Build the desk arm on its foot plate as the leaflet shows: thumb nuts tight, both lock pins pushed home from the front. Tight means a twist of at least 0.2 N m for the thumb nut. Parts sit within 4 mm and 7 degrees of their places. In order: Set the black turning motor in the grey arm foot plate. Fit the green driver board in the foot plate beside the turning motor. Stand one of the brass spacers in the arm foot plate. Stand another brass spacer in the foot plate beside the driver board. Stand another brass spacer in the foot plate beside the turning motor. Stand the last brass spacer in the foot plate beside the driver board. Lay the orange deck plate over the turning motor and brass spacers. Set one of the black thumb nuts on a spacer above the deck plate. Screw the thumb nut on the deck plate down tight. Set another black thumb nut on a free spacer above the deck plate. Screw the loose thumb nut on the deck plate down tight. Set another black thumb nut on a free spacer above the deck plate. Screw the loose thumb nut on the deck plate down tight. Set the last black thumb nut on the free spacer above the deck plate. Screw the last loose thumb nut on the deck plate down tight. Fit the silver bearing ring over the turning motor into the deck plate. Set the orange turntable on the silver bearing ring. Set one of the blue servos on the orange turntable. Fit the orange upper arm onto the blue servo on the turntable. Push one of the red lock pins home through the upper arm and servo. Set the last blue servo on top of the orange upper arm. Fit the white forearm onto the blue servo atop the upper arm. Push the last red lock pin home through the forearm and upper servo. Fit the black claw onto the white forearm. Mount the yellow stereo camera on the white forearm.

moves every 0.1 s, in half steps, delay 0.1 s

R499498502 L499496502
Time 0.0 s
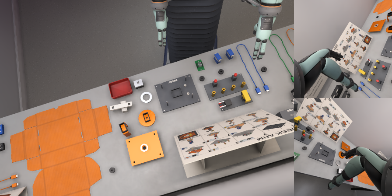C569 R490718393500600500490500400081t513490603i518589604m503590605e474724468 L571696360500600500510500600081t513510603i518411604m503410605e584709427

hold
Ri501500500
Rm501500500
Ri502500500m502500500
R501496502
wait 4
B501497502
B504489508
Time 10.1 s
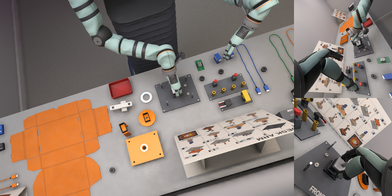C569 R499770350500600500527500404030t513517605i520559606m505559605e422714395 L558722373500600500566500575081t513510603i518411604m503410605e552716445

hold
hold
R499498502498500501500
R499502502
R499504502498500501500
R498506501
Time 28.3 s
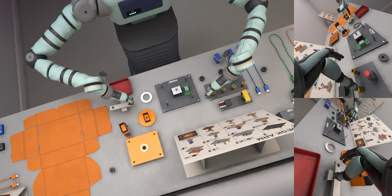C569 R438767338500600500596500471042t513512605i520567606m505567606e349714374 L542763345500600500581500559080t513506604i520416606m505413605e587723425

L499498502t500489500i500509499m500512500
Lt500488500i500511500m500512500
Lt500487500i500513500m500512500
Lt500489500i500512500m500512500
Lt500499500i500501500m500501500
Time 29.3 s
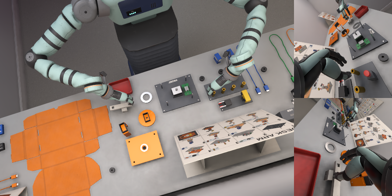C569 R438767338500600500596500471042t513512605i520567606m505567606e349714374 L542763345500600500581500559027t513479605i520441605m505440605e587723425

L501524502t500494499i500503499m500503499
L499534504t500500499i500501500m500501500
L499534504t500496499i500502500m500502500
L501528504499500498500t500499500m500502500
L501518502t500498501i500504500m500505500
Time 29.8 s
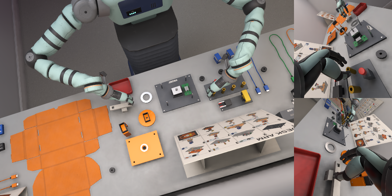C569 R438767338500600500596500471042t513512605i520567606m505567606e349714374 L542770345500600500581500559023t513477604i520442605m505441605e586727426

L499510502t500498501i500504500
L499502502t500497500i500504500m500504500
Lt500496500i500504500m500505500
Lt500496500i500504500
Lt500496500i500505500m500505500
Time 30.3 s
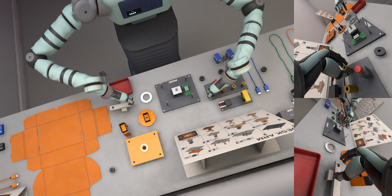C569 R438767338500600500596500471042t513512605i520567606m505567606e349714374 L542773345501600500581500559013t513473604i520448605m505448605e585729426

Lt500496500i500505500m500505500
Lt500499500i500502500m500501500
Lt500494498i499502499m500501499
Lt501488496i499504498m500504497
Lt501485495i499505498m500506497
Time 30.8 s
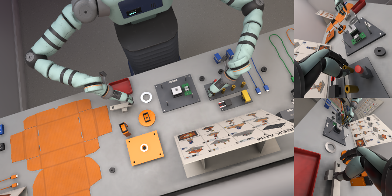C569 R438767338500600500596500471042t513512605i520567606m505567606e349714374 L542773345501600500581500559008t513472605i520451606m505451606e585729426

Lt501487495
Li499507497m499507497
hold
Lt501488496
L501480502
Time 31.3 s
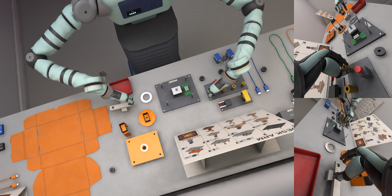C569 R438767338500600500596500471042t513512605i520567606m505567606e349714374 L542773345501600500581500559005t513469604i521452605m505452605e585729426

L499456502
L481436499
L457424493500502500500
L428426487500504500500
L405434480501504502500
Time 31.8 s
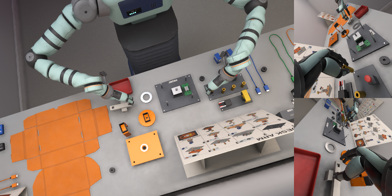C569 R438767338500600500596500471042t513512605i520567606m505567606e349714374 L538761345501600500581499558005t513470604i521452605m504452605e587723423

L390452478501506502500
L382472479500506500500
L382484479500504500500
L382492479498504501500
L391500482498504501500
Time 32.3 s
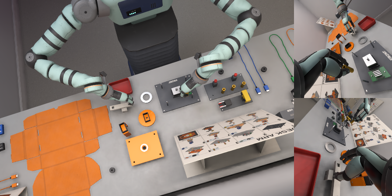C569 R438767338500600500596500471042t513512605i520567606m505567606e349714373 L508750338501600501584499554005t513470604i521452605m504452605e575719403

L411508485
L443520491499502502500
L476530496
L496524501
L501510504
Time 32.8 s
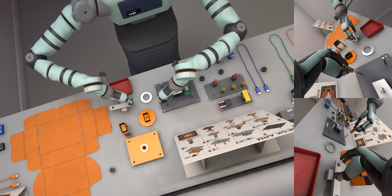C569 R438767338500600500596500471042t513512605i520567606m505567606e349714374 L488755334501600501585499552005t513470604i521452605m504452605e562722393

hold
hold
L504498505496500501500
L506502507495500504500
L504508507497500503500
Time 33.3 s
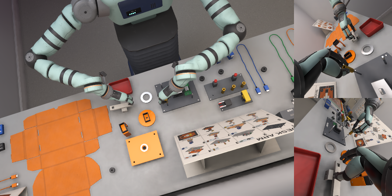C569 R438767338500600500596500471042t513512605i520567606m505567606e349714374 L488756334500600499585500552005t513470604i521452605m504452605e562724394

L501512504
L501512502
L501514502e493516506
L501518502e491520507
L501524504
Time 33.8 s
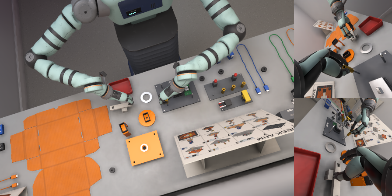C569 R438767338500600500596500471042t513512605i520567606m505567606e349714374 L488760335499600498585502552005t513470604i521452605m504452605e562727396

L501530504
L501532502
L501532502
L502528501
L501518504
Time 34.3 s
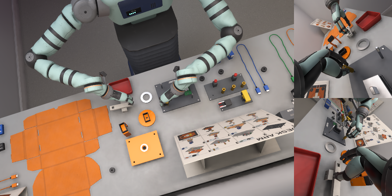C569 R438767338500600500596500471042t513512605i520567606m505567606e349714374 L488769335499600498585502552005t513470604i521452605m504452605e561733398

L501510504
L501504502
hold
hold
Lt500494498i499504499m500503499
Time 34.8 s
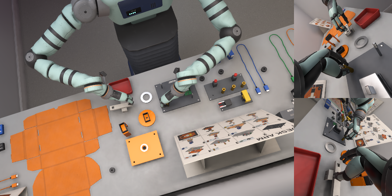C569 R438767338500600500596500471042t513512605i520567606m505567606e349714374 L488773335499600498585502552005t513470604i521452605m504452605e560734399

Lt500499500i500500501m500501500
Lt500501500i500499500m500499500
Lt500501500i500498500m500498500
Lt500502500m500497500
Lt500502500i500497500m500497500
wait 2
